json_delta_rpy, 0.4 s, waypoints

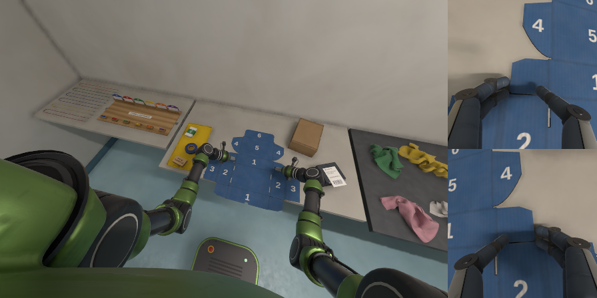R 625 -207 826, 48 11 -87, 0 -99 -13, 43, tips 0 -30 146, 12 30 146, -12 30 147. L 629 139 826, 48 -11 -87, -1 -99 12, 43, tips 0 30 146, 12 -29 147, -12 -29 147. Base. Head 15 55. Camera 102 19 1698, 55 15 -82, 26 -97 0

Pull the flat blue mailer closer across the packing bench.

{"right": {"position": {"x": -15.9, "y": -3.1, "z": 5.3}, "rotation": {"roll": 0.4, "pitch": 0.7, "yaw": -0.3}, "grip": 0.37, "thumb": {"thumb_x": 0.0, "thumb_y": -0.2, "thumb_z": 0.2}, "index": {"index_x": 0.0, "index_y": 0.1, "index_z": -0.1}, "middle": {"middle_x": 0.0, "middle_y": 7.5, "middle_z": 0.9}}, "left": {"position": {"x": -16.6, "y": 0.4, "z": 5.0}, "rotation": {"roll": -0.8, "pitch": 0.7, "yaw": 0.1}, "thumb": {"thumb_x": 0.0, "thumb_y": -0.2, "thumb_z": 0.2}, "index": {"index_x": 0.0, "index_y": 0.5, "index_z": 0.4}, "middle": {"middle_x": 0.0, "middle_y": 1.5, "middle_z": 0.5}}, "base": {"forward": 0.0, "left": 0.1, "turn_left": 0.0}, "head": {"pan": 0.2, "tilt": 0.1}}
